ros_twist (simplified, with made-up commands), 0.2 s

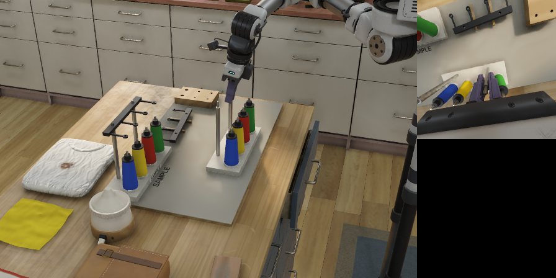R 655 128 149, 18 0 -98, 1 -100 0, 11. Base. Camera 234 1516 897, 28 -80 -52, -95 -33 -1

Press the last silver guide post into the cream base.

twist: {linear: {x: -0.001, y: -0.003, z: -0.067}, angular: {x: -0.01, y: 0.02, z: 0.00}}
gripper: {position: 0.000}
cmd_vel: {linear: {x: 0.000, y: 0.000}, angular: {z: 0.00}}
